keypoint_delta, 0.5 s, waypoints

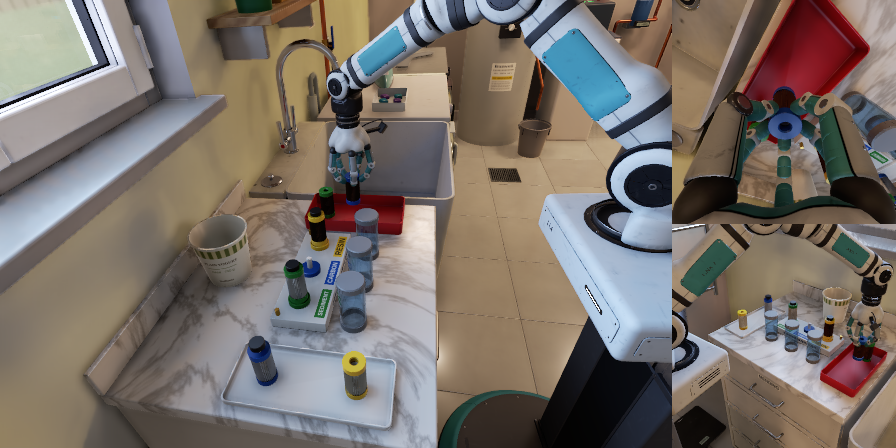R 2 513 919, 0 100 -1, -50 0 -87, 33, tips 0 -24 146, 24 -7 146, 15 20 146, -14 19 145, -22 -6 146. Base. Camera 650, -5 59 81, 100 8 0

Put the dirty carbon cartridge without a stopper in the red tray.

R502554502491499488507500513t500530480i459511468m474466467r526469469l539512467 B500500500
